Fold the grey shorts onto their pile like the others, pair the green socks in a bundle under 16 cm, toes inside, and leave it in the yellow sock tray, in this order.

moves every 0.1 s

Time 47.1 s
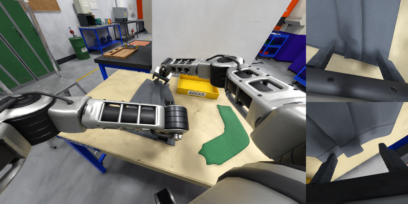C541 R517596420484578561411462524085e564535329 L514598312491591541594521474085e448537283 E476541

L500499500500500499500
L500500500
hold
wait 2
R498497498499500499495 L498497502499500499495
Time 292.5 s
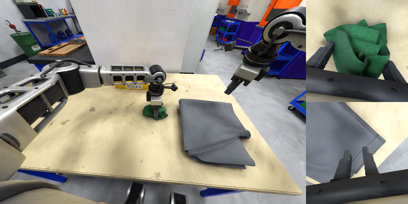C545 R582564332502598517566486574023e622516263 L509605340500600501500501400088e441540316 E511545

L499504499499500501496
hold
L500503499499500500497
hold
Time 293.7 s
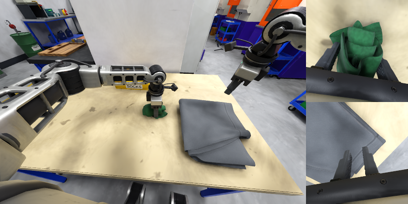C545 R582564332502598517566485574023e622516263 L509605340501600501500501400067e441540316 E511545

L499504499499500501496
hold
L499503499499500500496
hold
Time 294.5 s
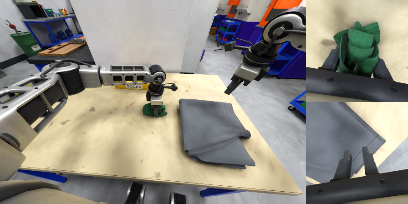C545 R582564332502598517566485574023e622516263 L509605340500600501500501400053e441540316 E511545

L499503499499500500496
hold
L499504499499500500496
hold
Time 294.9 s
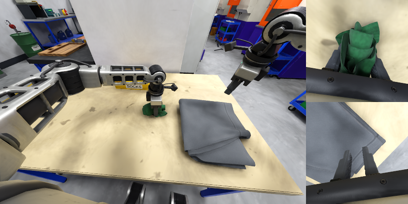C545 R582564332502598517566485574023e622516263 L509605340501600501500501400046e441540316 E511545

L500503499499500501496
hold
L499503499499500500496
L499503499499500500500
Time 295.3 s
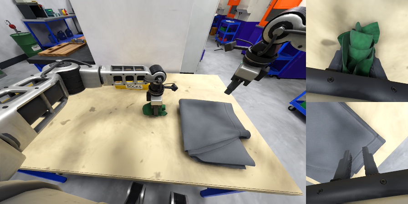C545 R582564332502598517566486574023e622516263 L509605340500600501500501400039e441540316 E511545

L499503499499500500497
hold
L500503499499500501496
hold
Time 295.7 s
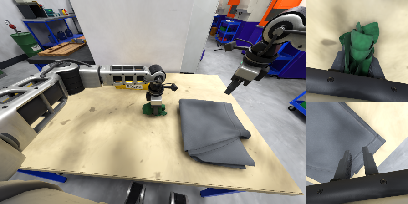C545 R582564332502598517566485574023e622516263 L509605340500600501500501400034e441540316 E511545

L499503499499500500496
L499503499
L499503499499500500496
hold
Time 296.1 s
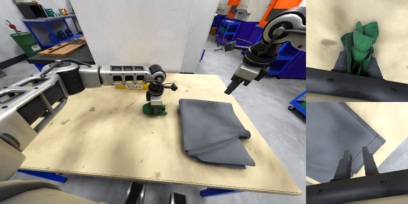C545 R582564332502598517566485574023e622516263 L509605340501600501500501400028e441540316 E511545

L500503499499500501496
hold
L499504499499500500496
L499503499
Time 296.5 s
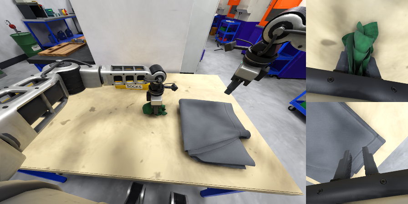C545 R582564332502598517566485574023e622516263 L509605340500600501500501400024e441540316 E511545

L499503499499500501496
hold
hold
hold
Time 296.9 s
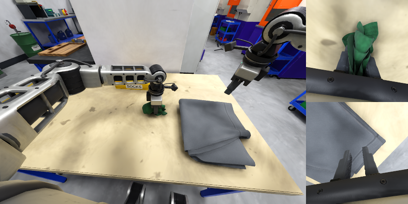C545 R582564332502598517566486574023e622516263 L509605340500600500500500400023e442540316 E511545

L499503499500500500496
hold
L499503499499500500506
hold
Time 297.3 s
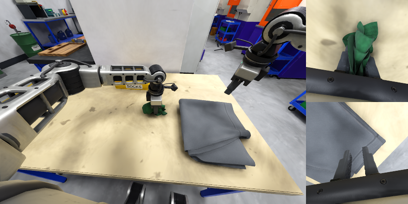C545 R582564332502598517566486574023e622516263 L509605340500600501500501400021e441540316 E511545

hold
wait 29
L500498500
L500495499
L500491499499500501506
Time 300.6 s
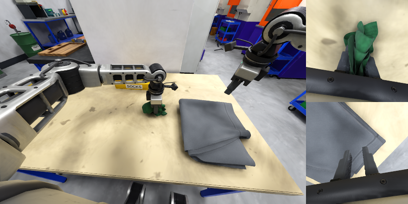C545 R582564332502598517566486574023e622516263 L509603339500600500500500400021e441540316 E511545

L500486500
L500481501500500500506
L500478501
L500478500
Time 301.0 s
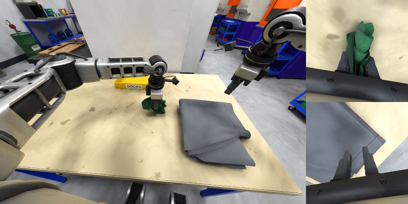C545 R582564332502598517566486574023e622516263 L509596340500600500499500400020e441536317 E511545

L500478501501500500500
L499478503
L499478503501500500500
L499479504502500500500
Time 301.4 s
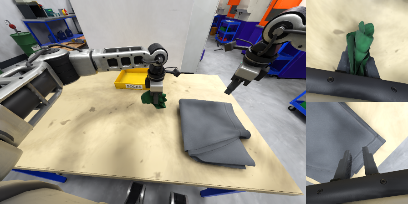C545 R582564332502598517566486574023e622516263 L509586341500600502499502400020e440532317 E511545

L498479506
L497479507502501500500
L497479507
L497481506502500501500
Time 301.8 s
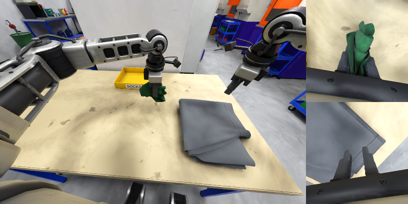C545 R582564332502598517566486574023e622516263 L508576343500600505498505400020e440527317 E511545

L498483507
L498488505501500500500
L499492503
L499496502
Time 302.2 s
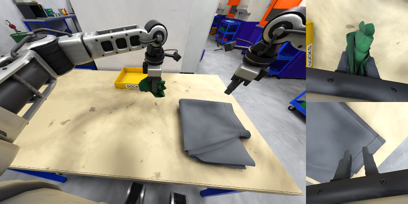C545 R582564332502598517566486574023e622516263 L507572345500600506498506400020e440524317 E511545

hold
hold
L500500500501500500500
hold
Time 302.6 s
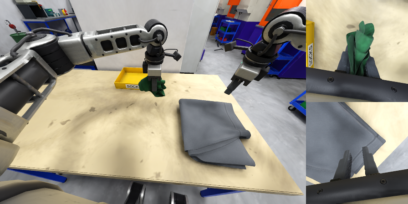C545 R582564332502598517566486574023e622516263 L507572345500600507498507400020e440524317 E511545

L500500500500500500500
hold
B501500500
B508500500
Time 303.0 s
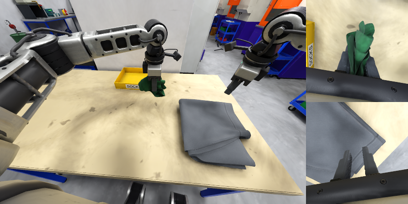C545 R582564332502598517566485574023e622516263 L507571346500600507498507400020e440524316 E511545

B519500500
B526500500
B520500500
hold
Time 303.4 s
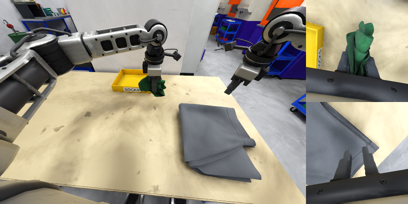C545 R582564332502599517566486574023e621516262 L507572345500600506498506400020e440524316 E511545

hold
hold
hold
hold
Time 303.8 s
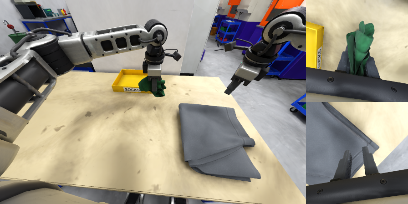C545 R582564332502598517566486574023e622516263 L507572345500600506498506400020e440524316 E511545

hold
hold
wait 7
L497499503501500500500
L494499507
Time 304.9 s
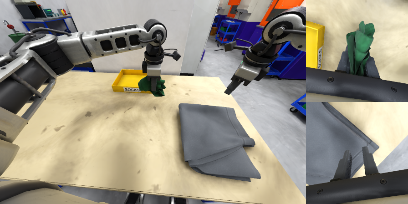C545 R582564332502598517566486574023e622516263 L506571346500600507498507400020e440524316 E511545

L490498512502500500500
L487497516503500500500
L484497519504501500500
L483497522504501500500
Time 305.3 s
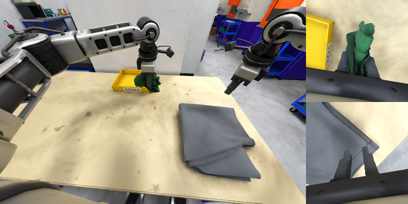C545 R582564332502598517566486574023e622516263 L500570354500599512497512401020e436524316 E511545

L483498523504500500500
L483499523505500500500
L484499523505501499500
L485499524504501499500
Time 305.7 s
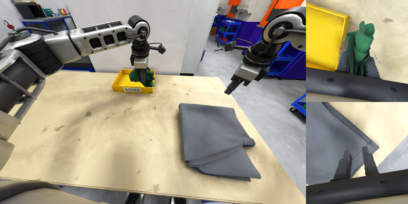C545 R582564332502598517566486574023e622516263 L493570364501598518497518402020e433524315 E511545

L485499524504500500500
L486499524505500500500
L487500525505501500500
L488502526504501500500
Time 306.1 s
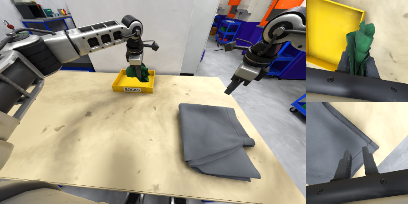C545 R582564332502598517566485574023e622516263 L487570374501597524496524403020e432524315 E511545

L488503527504500500500
L488504527504500500500
L487506527504501500500
L488508528504501500500
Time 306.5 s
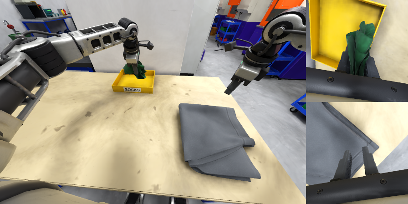C545 R582564332502598517566485574023e622516263 L481572386501596529495529404020e434525315 E511545

L489509527504500499500
L491510524504500499500
L493511521504501500500
L495512519503501500500
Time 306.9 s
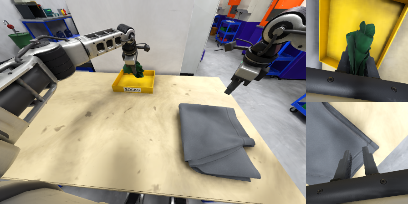C545 R582564332502598517566485574023e622516263 L477577396502594533494533406020e438528316 E511545

L495516517503500500500
L497520515
L498522512
L499520509501500500500
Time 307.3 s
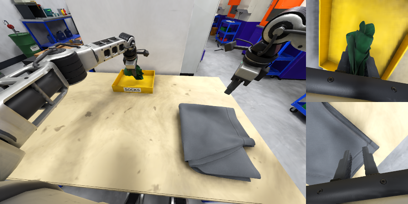C545 R582564332502598517566486574023e622516263 L476585402502594535495535406020e444532317 E511545

L500516506
L500511504
L501506502501500500506
L500502501
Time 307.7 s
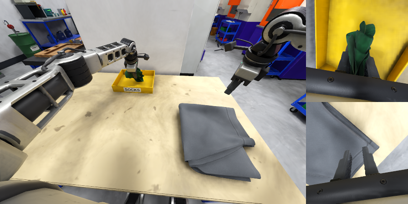C545 R582564332502598517566486574023e622516263 L476590404502593536494536407020e448535317 E511545

hold
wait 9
L500501500
L500503501
L500505501
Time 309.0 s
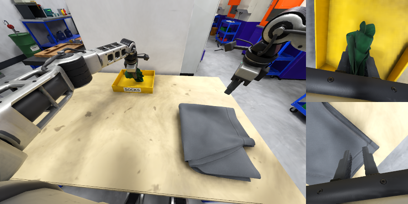C545 R582564332502598517566486574023e622516263 L476590404502593536495536407020e448535317 E511545

L500506501
L500506501
L500506501
L500506501
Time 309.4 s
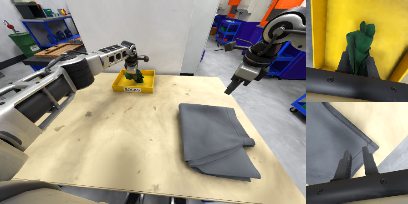C545 R582564332502598517566486574023e622516263 L476593404502593536495536407020e449536317 E511545

L500505501
L500505501
L500505501
L501506501
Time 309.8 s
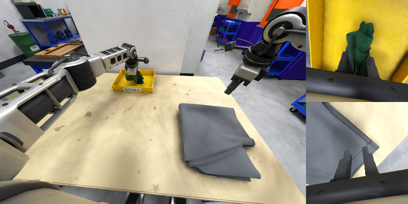C545 R582564332502598517566486574023e622516263 L476595404502593536495536407020e450537317 E511545

L501506501
L501506501
L500505500
L501505500
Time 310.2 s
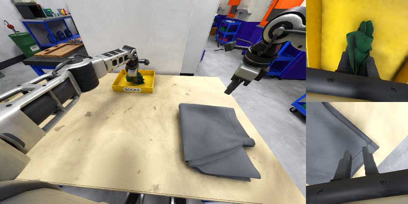C545 R582564332502598517566486574023e622516263 L476598405502593536495536407020e452539317 E511545

L501505500
L503505500
L503505501
L503505501
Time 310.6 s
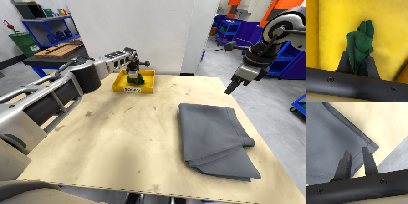C545 R582564332502598517566486574023e622516263 L477600405502593536495536407020e454540317 E511545

L504504500
L503504500
L503504500
hold
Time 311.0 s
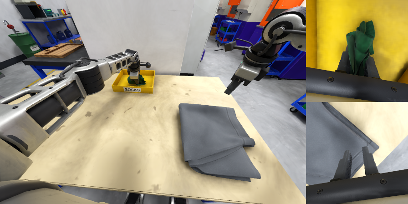C545 R582564332502598517566486574023e622516263 L479602405502593536495536407020e456541317 E511545

hold
hold
hold
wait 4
L500499501500499500510
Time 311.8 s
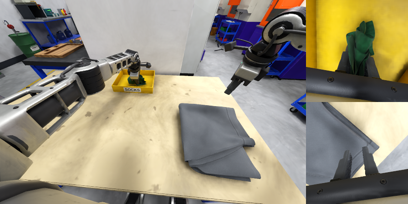C545 R582564332502598517566486574023e622516263 L479602405502593536495536407020e456541317 E511545

L499499501
L500499501500500500507
L500499500
L501498500500500500510
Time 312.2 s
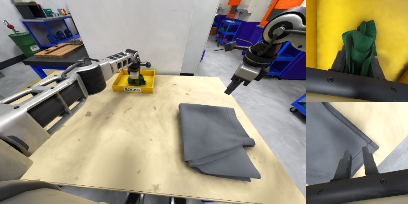C545 R582564332502598517566486574023e622516263 L479601405502593536495536407044e457540317 E511545

hold
L500499500500500500511
L500499500
L499499500500500500510
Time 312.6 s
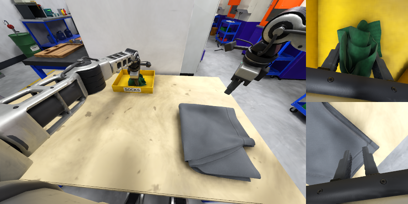C545 R582564332502598517566486574023e622516263 L478601405502593536495536407064e457540317 E511545

L500498500
L500499500500500500510
L500498500
L499499500500500500510
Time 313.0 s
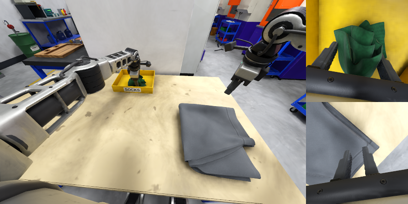C545 R582564332502598517566486574023e622516263 L479600405502593536495536407084e456540317 E511545

L499498501
L500498500500500500510
L501497500
L500498500500500500510
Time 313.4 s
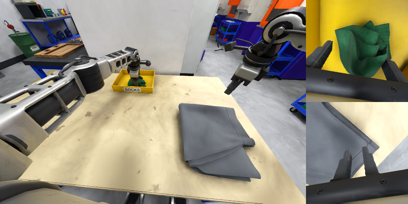C545 R582564332502598517566486574023e622516263 L478599405502593536495536407104e456539317 E511545

L500497501
hold
L500499500
hold
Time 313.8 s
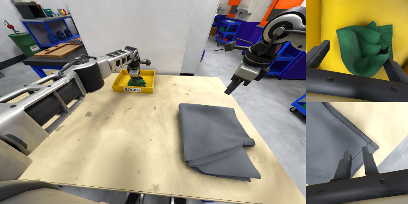C545 R582564332502598517566486574023e622516263 L478598405502593536495536407104e456539317 E511545

hold
hold
hold
L500498499
L500495498500500500503
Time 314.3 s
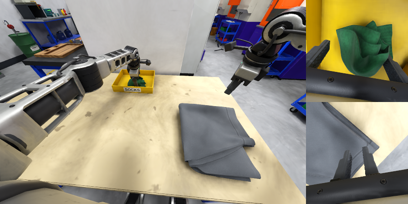C545 R582564332502598517566486574023e622516263 L478598405502593536495536407104e455539317 E511545

L500492498500500500503
L500490497
L500488496
L500486495
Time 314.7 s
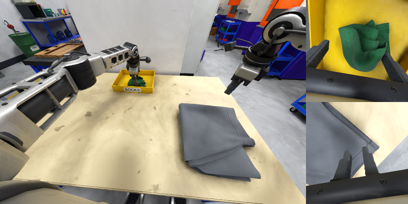C545 R582564332502598517566486574023e622516263 L478593403502593536495536407107e450537317 E511545

L500485494
L500485494
L500485494
L499485495
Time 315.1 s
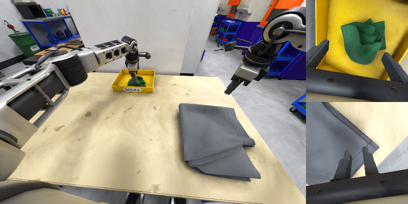C545 R582564332502598517566486574023e622516263 L478586401502593536495536407107e444533317 E511545

L499486494499501500500
L500486494498501500500
L500487494498500500500
L500489495
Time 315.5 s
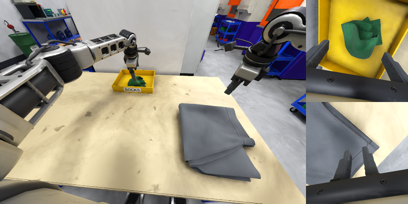C545 R582564332502598517566486574023e622516263 L478580398502594534495534406107e442530317 E511545

L499492496499500500500
L500494498
L500497499499500500500
hold
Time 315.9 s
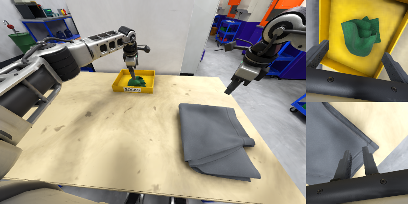C545 R582564332502598517566486574023e622516263 L478578397502595533495533406107e441529317 E511545

hold
R500499498500500500503 L499497496
R501498496500500500505 L498493491499500500500
R502497494 L495487485498501500500
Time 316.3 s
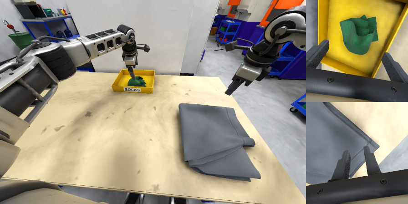C545 R582563331502598517566485574028e622516263 L477576395502595532494532405107e439528317 E511545

R502496493500500500504 L494483481497501500500
R502495491 L491480476496501500500
R503494489500500500505 L490480472495502500500
R503494488 L489482471495502500500
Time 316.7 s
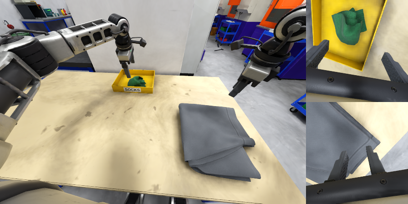C545 R583561326502598518566485574037e624516259 L474568384503596526492527404107e429524314 E511545

R503495489500500500510 L488485471495501501500
R503496489 L487488471495502501500
R503496489500500500510 L487490470495502500500
R503495489 L485491470495502501500
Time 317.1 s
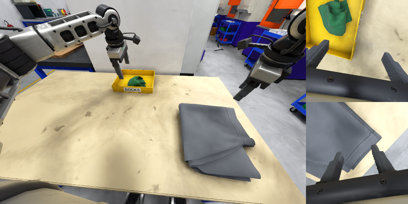C545 R584559322502598518566485574057e626516255 L468563371502598520489520403107e419522310 E511545

R503495489500500500510 L485492470495503501500
R503495488 L484493469495503501500
R502496488499500500511 L483493469495503501500
R502496488 L483493469495503500500
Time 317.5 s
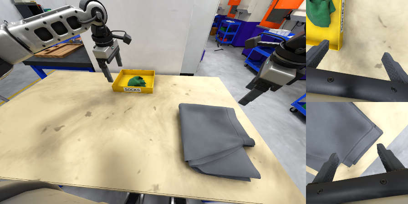C545 R586557316502598517566486574078e628516252 L461559358502599513485513402107e409522304 E511545

R503496489500500500510 L483494469495502500500
R503496489 L481495468495502501500
R503496488500500500511 L480495468495503501500
R502496488 L480496468495503501500e480497480
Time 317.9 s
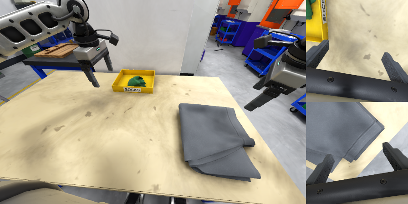C545 R587555311502598518566485574099e630516247 L453557344501600507481507402107e400522296 E511545

R502496489500500500507 L480497469496502501500e481497479
R502497490 L481497471496502501500e483503481
R502498491499500500504 L483498475496502500500e485503482
R501498493 L487500481497502500500e489502486
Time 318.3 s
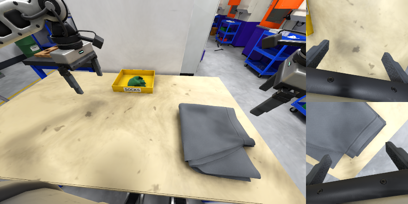C545 R588554307502598517565486574110e631516244 L445556332501600502478502402107e393522287 E511545

R501499495 L491500487498501501500
L495500493
L498500498499500500500
hold
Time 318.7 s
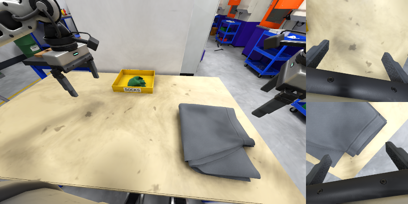C545 R588554306502599517565486574110e631517243 L443556329500600500477500403107e391523285 E511545

hold
hold
hold
hold
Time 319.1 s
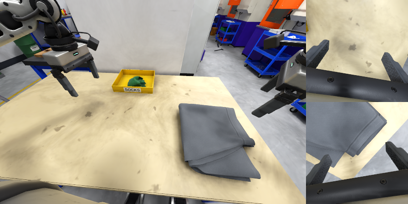C545 R588554306502599517565486574110e631516243 L443556329500600500477500403107e391523285 E511545

hold
hold
hold
